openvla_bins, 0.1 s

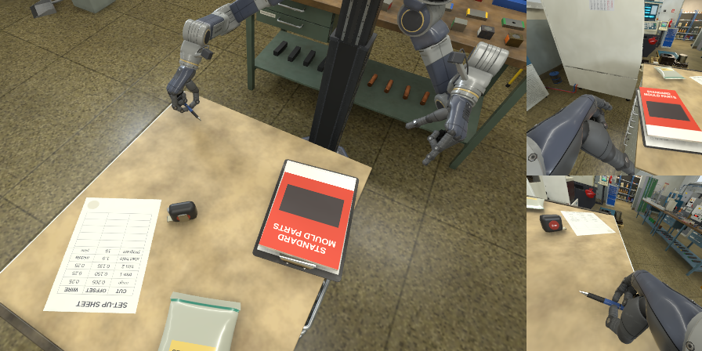R -243 -213 1039, 20 77 61, -80 48 -35, 0, tips 18 35 106, 19 55 108, 6 44 67, -10 42 59, -22 41 54. L 393 -83 799, -63 48 61, -9 -83 55, 72, tips 16 12 123, 15 -105 124, 6 -44 75, -10 -40 67, -21 -39 59. Camera 778, 2 -56 -83

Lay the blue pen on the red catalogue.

138 132 116 128 128 128 1 128 128 128 128 128 128 128 128 128 128 128 128 128 128 129 128 128 128 128 128 128 191 128 128 128 128 128 128 128 128 128 128 128 128 128 128 128
